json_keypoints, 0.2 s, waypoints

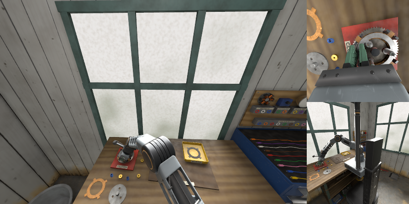R 502 417 67, 4 50 -86, 100 -7 1, 11. Base. Camera 31 170 771, 89 3 -46, 4 -100 0
{"arm": {"points": [496.9, 356.6, 170.5, 486.8, 418.0, 66.8, 517.6, 415.8, 67.1]}, "base": [0.0, 0.0, 0.000]}

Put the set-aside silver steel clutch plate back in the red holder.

{"arm": {"points": [496.2, 356.5, 169.0, 481.9, 418.4, 65.2, 522.6, 415.1, 65.7]}, "base": [0.1, 0.0, -0.001]}
